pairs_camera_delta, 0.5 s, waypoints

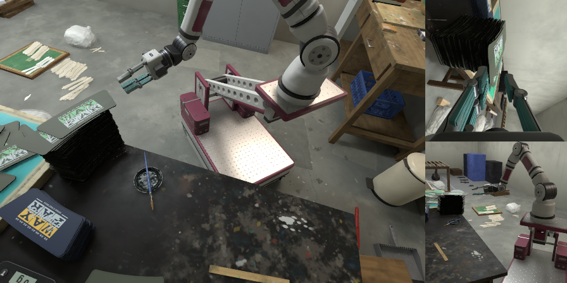R -294 -199 694, -78 59 -22, -11 -47 -88, 28. Camera 660, 7 -60 -80

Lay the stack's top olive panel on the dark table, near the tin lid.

position x=-54 y=+42 z=-3 rotation rx=-5.9 ry=-6.1 rz=+3.8
